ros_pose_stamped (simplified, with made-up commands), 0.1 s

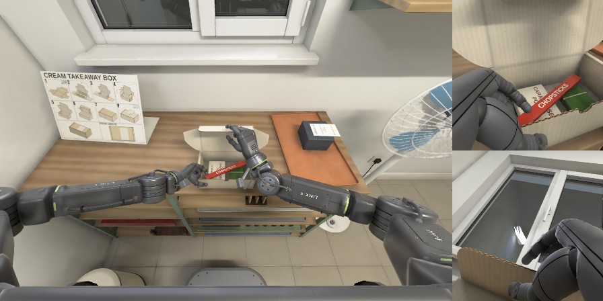R 529 -9 991, 75 62 -24, 27 4 96, 15, tips 13 20 104, 14 59 105, 5 37 56, -8 35 50, -18 33 47. L 440 73 844, 0 -65 -76, -100 2 -2, 17, tips 13 -18 104, 13 -61 104, 5 -36 58, -9 -34 53, -18 -34 45. Base. Head 0 52. Camera 126 0 1404, 62 0 -78, 0 -100 0
right_pose: {position: {x: 0.5286, y: -0.0085, z: 0.9913}, orientation: {x: 0.387, y: 0.684, z: 0.576, w: 0.222}}
right_gripper: {position: 0.0146}
right_thumb: {thumb_x: 0.0132, thumb_y: 0.0203, thumb_z: 0.1042}
right_index: {index_x: 0.0135, index_y: 0.0586, index_z: 0.1053}
right_middle: {middle_x: 0.0054, middle_y: 0.0365, middle_z: 0.0564}
right_ring: {ring_x: -0.0082, ring_y: 0.0347, ring_z: 0.0501}
right_little: {little_x: -0.0179, little_y: 0.0332, little_z: 0.0465}
left_pose: {position: {x: 0.4401, y: 0.0728, z: 0.8439}, orientation: {x: 0.654, y: -0.672, z: 0.251, w: 0.241}}
left_gripper: {position: 0.0175}
left_thumb: {thumb_x: 0.0126, thumb_y: -0.0184, thumb_z: 0.1041}
left_index: {index_x: 0.0126, index_y: -0.0608, index_z: 0.1041}
left_middle: {middle_x: 0.0053, middle_y: -0.0360, middle_z: 0.0580}
left_ring: {ring_x: -0.0090, ring_y: -0.0338, ring_z: 0.0525}
left_little: {little_x: -0.0184, little_y: -0.0339, little_z: 0.0453}
base: {forward: 0.0000, left: 0.0000, turn_left: 0.000}
head: {pan: -0.001, tilt: 0.899}

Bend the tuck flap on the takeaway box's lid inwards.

right_pose: {position: {x: 0.5299, y: -0.0083, z: 0.9905}, orientation: {x: 0.387, y: 0.685, z: 0.576, w: 0.222}}
right_gripper: {position: 0.0175}
right_thumb: {thumb_x: 0.0131, thumb_y: 0.0180, thumb_z: 0.1040}
right_index: {index_x: 0.0125, index_y: 0.0606, index_z: 0.1053}
right_middle: {middle_x: 0.0054, middle_y: 0.0360, middle_z: 0.0613}
right_ring: {ring_x: -0.0082, ring_y: 0.0350, ring_z: 0.0528}
right_little: {little_x: -0.0176, little_y: 0.0330, little_z: 0.0477}
left_pose: {position: {x: 0.4388, y: 0.0719, z: 0.8354}, orientation: {x: 0.656, y: -0.665, z: 0.252, w: 0.254}}
left_gripper: {position: 0.0186}
left_thumb: {thumb_x: 0.0129, thumb_y: -0.0179, thumb_z: 0.1042}
left_index: {index_x: 0.0126, index_y: -0.0608, index_z: 0.1051}
left_middle: {middle_x: 0.0053, middle_y: -0.0370, middle_z: 0.0620}
left_ring: {ring_x: -0.0080, ring_y: -0.0338, ring_z: 0.0565}
left_little: {little_x: -0.0183, little_y: -0.0331, little_z: 0.0475}
base: {forward: -0.0001, left: 0.0001, turn_left: 0.000}
